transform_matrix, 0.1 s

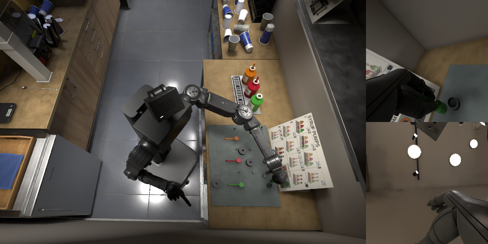R 353 -246 371, 80 -18 57, -57 2 82, 81, tips 13 -10 103, 18 89 104, 3 90 105, -11 90 102, -24 88 86. L 716 161 104, 0 1 -100, -100 1 0, 2, tips 13 -32 104, 20 -45 105, 5 -49 106, -9 -36 47, -18 -35 43. Base. Camera 381 -273 1275, -25 33 -91, 81 58 -1
right matrix: 0.161 -0.572 0.804 0.353 0.983 0.025 -0.180 -0.246 0.083 0.820 0.567 0.371; gripper: 0.081; thumb: 0.013 -0.010 0.103; index: 0.018 0.089 0.104; middle: 0.003 0.090 0.105; ring: -0.011 0.090 0.102; little: -0.024 0.088 0.086
left matrix: -0.013 -1.000 0.004 0.716 -1.000 0.013 0.005 0.161 -0.005 -0.004 -1.000 0.104; gripper: 0.002; thumb: 0.013 -0.032 0.104; index: 0.020 -0.045 0.105; middle: 0.005 -0.049 0.106; ring: -0.009 -0.036 0.047; little: -0.018 -0.035 0.043
base: 0.000 0.000 0.000

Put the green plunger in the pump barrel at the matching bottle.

right matrix: 0.162 -0.573 0.803 0.353 0.983 0.026 -0.180 -0.245 0.082 0.819 0.568 0.372
left matrix: -0.039 -0.999 -0.003 0.681 -0.999 0.039 -0.001 0.207 0.001 0.003 -1.000 0.128; gripper: 0.000; thumb: 0.012 -0.047 0.098; index: 0.019 -0.040 0.103; middle: 0.005 -0.039 0.101; little: -0.018 -0.034 0.044
